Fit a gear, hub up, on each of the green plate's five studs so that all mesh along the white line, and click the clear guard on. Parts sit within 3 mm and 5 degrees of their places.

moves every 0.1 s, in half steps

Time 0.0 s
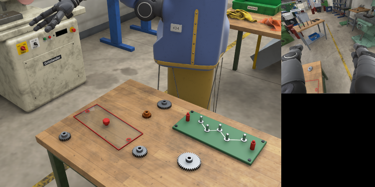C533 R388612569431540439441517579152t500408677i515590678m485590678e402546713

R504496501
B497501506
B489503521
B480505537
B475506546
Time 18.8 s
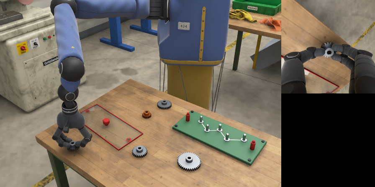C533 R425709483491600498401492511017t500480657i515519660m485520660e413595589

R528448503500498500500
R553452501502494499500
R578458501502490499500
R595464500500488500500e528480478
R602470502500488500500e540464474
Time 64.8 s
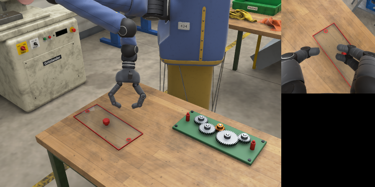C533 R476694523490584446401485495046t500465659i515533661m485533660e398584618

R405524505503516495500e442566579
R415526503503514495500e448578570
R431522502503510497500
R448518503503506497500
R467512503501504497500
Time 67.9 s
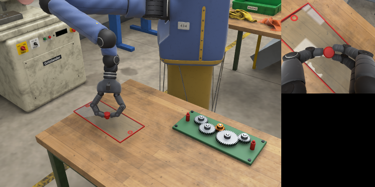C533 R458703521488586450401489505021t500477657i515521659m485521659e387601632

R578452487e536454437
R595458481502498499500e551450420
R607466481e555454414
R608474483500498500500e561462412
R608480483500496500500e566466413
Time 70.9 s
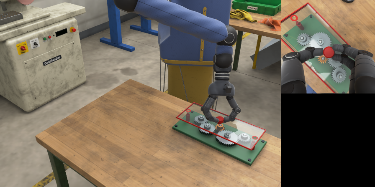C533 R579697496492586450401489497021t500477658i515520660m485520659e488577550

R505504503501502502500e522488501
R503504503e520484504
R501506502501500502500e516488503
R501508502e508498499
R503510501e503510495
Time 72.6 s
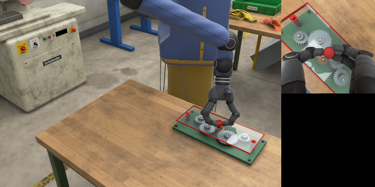C533 R579702496491586450401488497021t500478656i515521658m485521657e493575550

R504526501
R503528501
hold
hold
R503516501
R503506501
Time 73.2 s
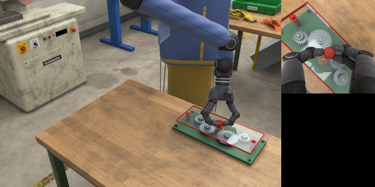C533 R579702496490586451401487497021t500478656i515521658m485521657e493575550

R503498501
R503490501
R504488501
R504486501
R504486499
hold
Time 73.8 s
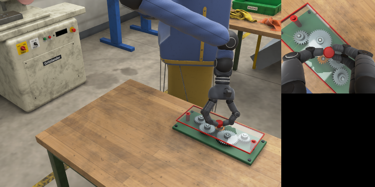C533 R579701496491586450401488497021t500477658i515520660m485521660e493574550

hold
R504490499t500508496i500493497m500492497
Rt500500499i500499500m500499500
Rt500499500i500501500m500501500
R504488499t500498499i500503499m500503499
R504482499t500497499i500504499m500503499
R504472501t500493500i500508500m500507499
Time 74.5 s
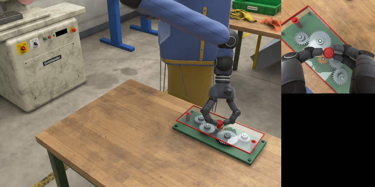C533 R579699496491586450401488498027t500474658i515523660m485525660e492573551

R504460507t500488504i500515505m500516505
R504448513t500489505m500515506
R506434530i500508504m500508504e495456523
R510424547500500500500m500501501e497446528
R515424564e499446528
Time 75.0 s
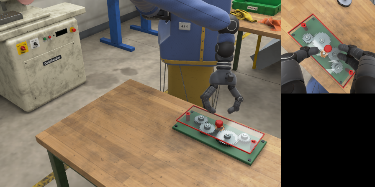C533 R580684502491586450401488497055t500461663i515538665m485539665e491562556

R515434571e506446530
R514448567m500499500e522430539
R513460559e524432540
R511468547t500500501e513456527
R509480533e504482511
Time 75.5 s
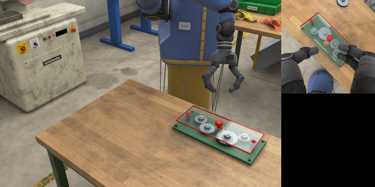C533 R583671518491586449401488498055t500461663i515538665m485538665e496545566

R504490518
hold
hold
hold
hold
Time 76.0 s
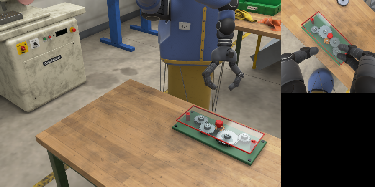C533 R583670520491586450401488498054t500461664i515538665m485538665e496544567

hold
R503498501
hold
hold
hold
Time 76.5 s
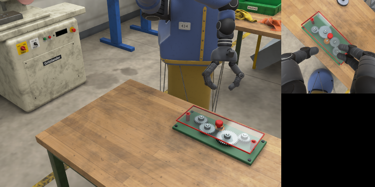C533 R583670520491586450401488498054t500461664i515538665m485538665e496544567

done
